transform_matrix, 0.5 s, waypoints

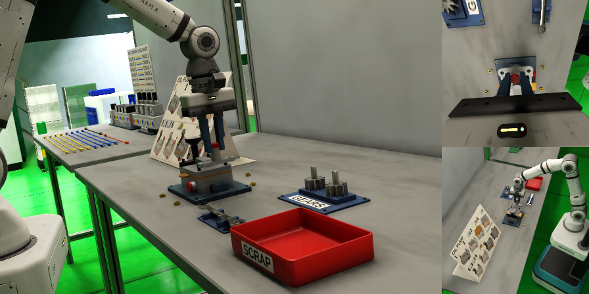R 521 119 118, 0 0 -100, -97 -26 0, 20. Camera 355 -971 301, 16 97 -17, 97 -18 -13
matrix: 0.256 -0.967 0.003 0.521 -0.967 -0.256 0.002 0.119 -0.001 -0.004 -1.000 0.118; gripper: 0.020

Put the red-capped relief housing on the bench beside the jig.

matrix: 0.256 -0.967 0.005 0.531 -0.967 -0.256 0.000 0.077 0.001 -0.005 -1.000 0.045; gripper: 0.000
